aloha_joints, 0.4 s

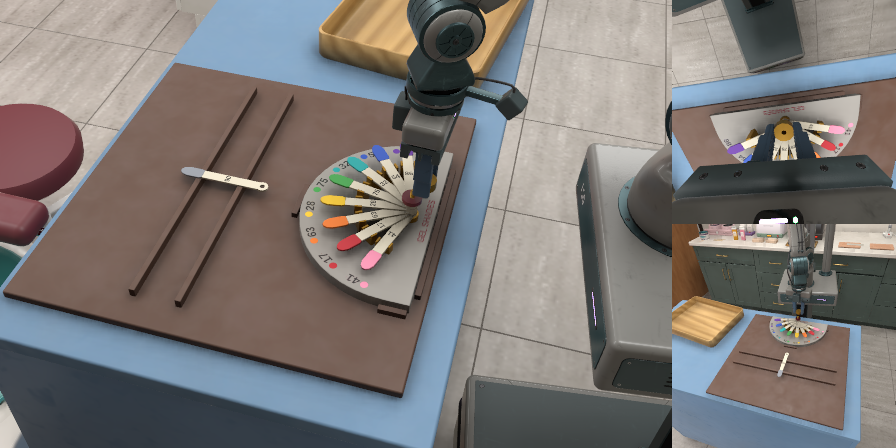R joints 32 14 38 137 -15 33 -151, 386 16 980, 0 0 -100, 19 98 0, 25. Torso joints 563. Camera 401 770 1657, 9 -69 -71, -99 -14 2
[0.565, 0.238, 0.668, 2.391, -0.266, 0.582, -2.635, 0.23, 0.563]

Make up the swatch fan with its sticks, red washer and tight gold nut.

[0.555, 0.258, 0.658, 2.371, -0.284, 0.585, -2.622, 0.00, 0.563]
